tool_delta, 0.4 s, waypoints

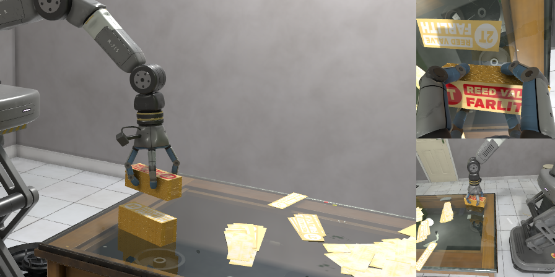R -98 455 1431, 10 99 -8, -7 9 99, 61, tips 0 -39 123, 38 0 123, 0 36 123, -35 0 123. Camera 554, 1 24 97, 100 -6 0

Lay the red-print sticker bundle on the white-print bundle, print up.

R510425491500500496485t500519494i469504489m498468488r531504488
